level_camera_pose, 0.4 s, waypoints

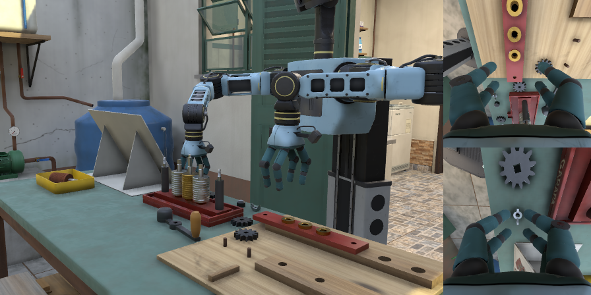R -92 315 1355, 0 100 0, -73 0 -69, 20, tips 19 -18 131, 19 18 131, -19 18 131, -19 -18 131. L 150 223 945, -1 100 0, -75 0 -66, 64, tips 19 40 131, 19 -40 131, -19 -40 131, -19 40 131. Base. Camera 363, 0 15 99, 100 0 0
R477579589500600500427500431020t500500500i500500500m500500500r500500500 L538556486499600500425500434064t500500500i500500500m500500500r500500500 B500500500

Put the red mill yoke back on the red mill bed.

Rm500501500 L548574477500600500425500434065m500501500
